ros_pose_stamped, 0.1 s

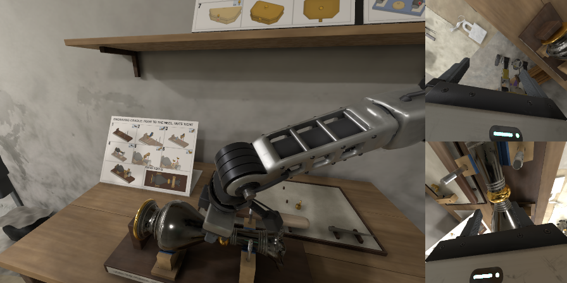R 414 -77 144, 41 8 -91, -83 44 -34, 64. L 380 299 308, 0 0 -100, 0 -100 0, 110. Base. Camera 131 -18 463, 90 -17 -39, -19 -98 0
right_pose: {position: {x: 0.4140, y: -0.0767, z: 0.1440}, orientation: {x: -0.522, y: 0.825, z: -0.076, w: 0.201}}
right_gripper: {position: 0.0645}
left_pose: {position: {x: 0.3804, y: 0.2995, z: 0.3083}, orientation: {x: 1.000, y: 0.001, z: 0.000, w: 0.001}}
left_gripper: {position: 0.1100}
base: {forward: 0.0000, left: 0.0000, turn_left: 0.000}

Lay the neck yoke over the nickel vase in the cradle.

right_pose: {position: {x: 0.4241, y: -0.0820, z: 0.1786}, orientation: {x: -0.408, y: 0.892, z: -0.103, w: 0.166}}
left_pose: {position: {x: 0.3804, y: 0.2996, z: 0.3084}, orientation: {x: 1.000, y: 0.001, z: 0.000, w: 0.001}}
base: {forward: -0.0001, left: -0.0001, turn_left: 0.000}
